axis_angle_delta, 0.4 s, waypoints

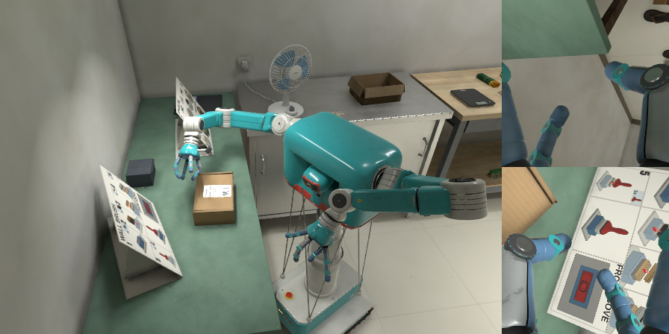R 522 -309 187, 55 55 -63, 83 -43 35, 38, tips 0 -26 123, 92 0 112, 0 25 123, -93 0 112. L 429 255 185, 57 -7 -82, -81 8 -57, 51, tips 0 32 123, 93 0 111, 0 -32 124, -96 0 108. Base. Camera 947 720 1045, -46 -65 -60, -80 59 -2

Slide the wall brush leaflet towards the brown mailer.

right position: 2.9 -6.7 -0.8; rotation: 0.82 0.26 -0.51 25.3; gripper: 3.8; thumb: 0.0 0.0 0.0; index: 0.2 0.0 -0.2; middle: 0.0 0.0 -0.1; ring: -0.3 0.0 -0.4
left position: 0.0 0.0 0.0; gripper: 5.1; thumb: 0.0 0.1 0.0; index: 0.3 0.0 -0.3; middle: 0.0 0.0 0.0; ring: 0.0 0.0 0.0
